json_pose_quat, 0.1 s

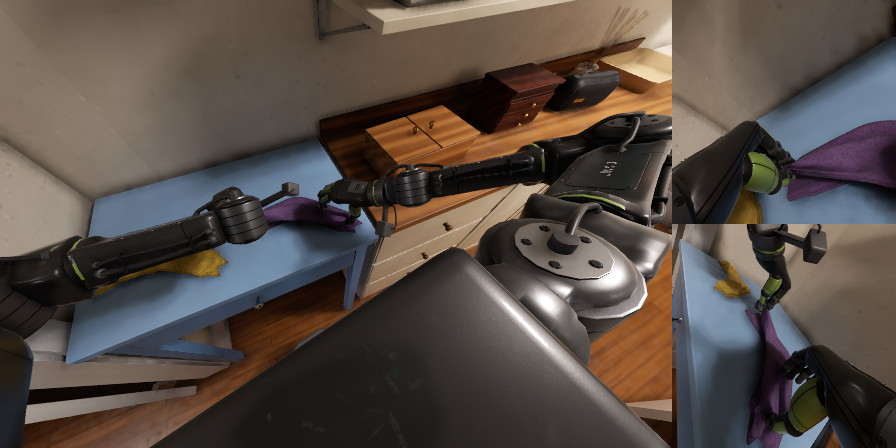R 374 -218 159, 25 17 -95, 77 55 31, 57, tips 15 8 124, 21 80 126, 4 80 125, -13 80 121, -27 82 109. L 469 -12 183, 22 4 -98, -97 -13 -22, 0, tips 15 -34 125, 22 -50 125, 4 -49 126, -13 -47 122, -28 -90 109. Base. Camera 80 -38 641, 46 -29 -84, -53 -85 0
{"right": {"position": [0.374, -0.218, 0.159], "rotation": [0.073, 0.452, 0.878, 0.137], "gripper": 0.057, "thumb": [0.015, 0.008, 0.124], "index": [0.021, 0.080, 0.126], "middle": [0.004, 0.080, 0.125], "ring": [-0.013, 0.080, 0.121], "little": [-0.027, 0.082, 0.109]}, "left": {"position": [0.469, -0.012, 0.183], "rotation": [0.086, -0.747, 0.655, -0.069], "gripper": 0.000, "thumb": [0.015, -0.034, 0.125], "index": [0.022, -0.050, 0.125], "middle": [0.004, -0.049, 0.126], "ring": [-0.013, -0.047, 0.122], "little": [-0.028, -0.090, 0.109]}, "base": [0.000, 0.000, 0.000]}

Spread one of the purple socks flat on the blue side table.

{"right": {"position": [0.377, -0.218, 0.158], "rotation": [0.074, 0.453, 0.878, 0.139], "gripper": 0.058, "thumb": [0.016, 0.007, 0.125], "index": [0.021, 0.080, 0.125]}, "left": {"position": [0.472, -0.010, 0.176], "thumb": [0.017, -0.057, 0.118], "index": [0.020, -0.038, 0.121], "middle": [0.004, -0.043, 0.123], "ring": [-0.013, -0.048, 0.122]}}
